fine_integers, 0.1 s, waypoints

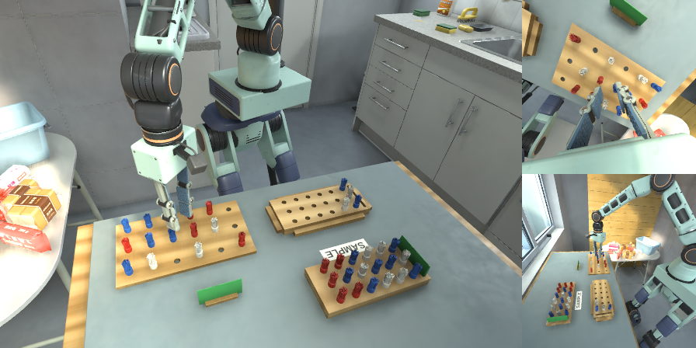R 379 -422 99, 0 1 -100, 50 -86 -1, 30. Base. Camera 828 -549 563, -63 46 -63, 56 83 4
37899,-42226,9917,-30266,-8154,-93,3012,0,0,0

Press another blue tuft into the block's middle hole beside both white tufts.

37266,-44110,8607,-30303,-8261,34,3013,-3,9,0
